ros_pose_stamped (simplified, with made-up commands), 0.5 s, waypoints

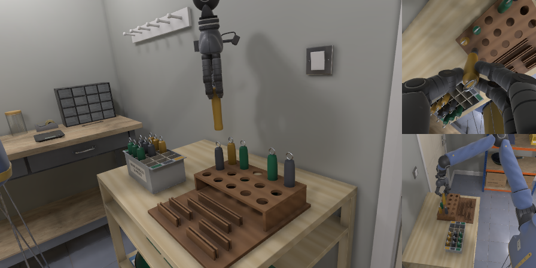R 669 -574 336, 7 4 -100, -81 -58 -8, 15, tips 0 -19 176, 15 18 178, -15 19 178. Base. Camera 67 -1084 432, 68 67 -28, 68 -73 -10
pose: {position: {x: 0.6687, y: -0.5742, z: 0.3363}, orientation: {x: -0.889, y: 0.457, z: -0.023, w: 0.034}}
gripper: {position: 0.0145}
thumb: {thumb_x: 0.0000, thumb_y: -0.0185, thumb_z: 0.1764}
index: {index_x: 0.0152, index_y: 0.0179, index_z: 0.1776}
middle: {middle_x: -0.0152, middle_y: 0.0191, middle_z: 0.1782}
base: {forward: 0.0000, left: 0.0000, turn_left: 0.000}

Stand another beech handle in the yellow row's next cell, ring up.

pose: {position: {x: 0.6220, y: -0.3926, z: 0.2720}, orientation: {x: -0.889, y: 0.457, z: -0.013, w: 0.035}}
gripper: {position: 0.0004}
thumb: {thumb_x: 0.0000, thumb_y: -0.0027, thumb_z: 0.1698}
index: {index_x: 0.0152, index_y: 0.0065, index_z: 0.1731}
middle: {middle_x: -0.0152, middle_y: 0.0058, middle_z: 0.1734}
